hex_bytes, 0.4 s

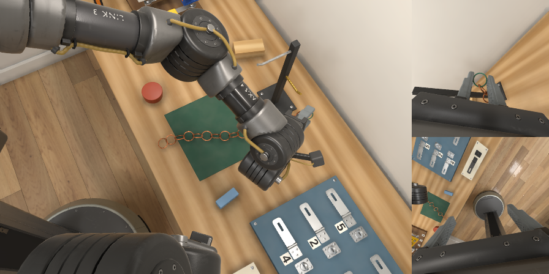R -25 516 -7, 0 100 0, -29 0 -96, 110. L 240 780 376, 60 36 71, -7 91 -40, 28. Camera 1740, 0 92 38, 100 0 0

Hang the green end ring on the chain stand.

8007FF80080080080000077E7648E6B856CC5BDFDF
